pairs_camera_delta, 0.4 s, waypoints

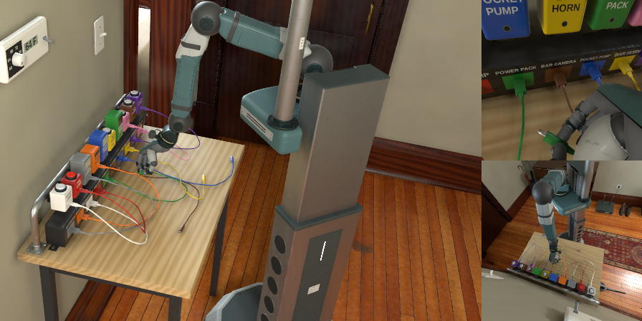R -329 51 1960, -24 97 2, -62 -17 76, 0, tips 18 36 106, 19 55 108, 7 45 63. Base. Camera 1216, 11 -83 -55

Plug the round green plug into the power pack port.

position x=-18 y=-74 z=+1 rotation rx=-14.3 ry=+27.6 rz=+7.0 thumb thumb_x=+1 thumb_y=+11 thumb_z=-6 index index_x=+2 index_y=-10 index_z=-6 middle middle_x=+0 middle_y=+0 middle_z=+0
